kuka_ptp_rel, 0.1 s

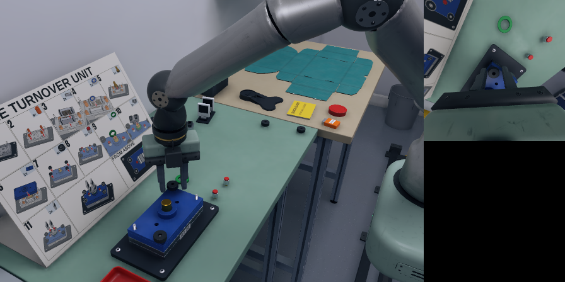R joints -49 43 -29 92 24 52 59, 539 267 928, 0 -1 -100, -75 -66 0, 35. Torso joints 536. Base. Camera 157 808 1467, 39 -74 -54, -88 -48 1

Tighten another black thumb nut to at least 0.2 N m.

PTP_REL {A1 2.65, A2 -0.74, A3 3.54, A4 0.12, A5 -2.33, A6 -0.78, A7 -11.51}
